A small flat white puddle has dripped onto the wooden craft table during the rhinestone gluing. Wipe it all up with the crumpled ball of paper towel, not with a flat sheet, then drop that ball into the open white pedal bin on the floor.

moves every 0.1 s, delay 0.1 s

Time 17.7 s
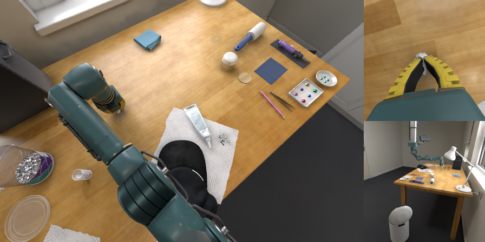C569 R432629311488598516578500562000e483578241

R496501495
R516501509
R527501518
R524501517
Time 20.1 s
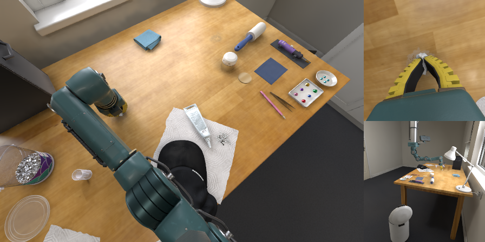C569 R435629307488598516578500562000e485582238

R496501494
R515501509
R526501518
R525501517
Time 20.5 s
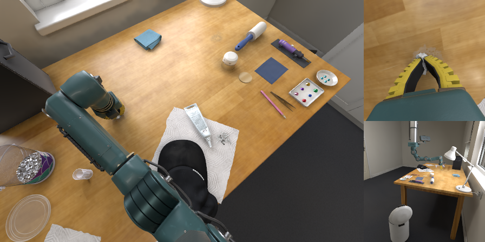C569 R435629307488598516578500562000e485583237

R507501503
R487501488
R476501479
R477501480
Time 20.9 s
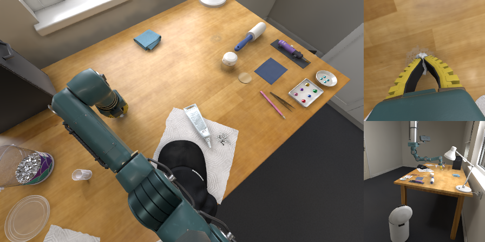C569 R436629306488598516578500562000e486583238

R496501494
R515501510
R527501518
R525501517
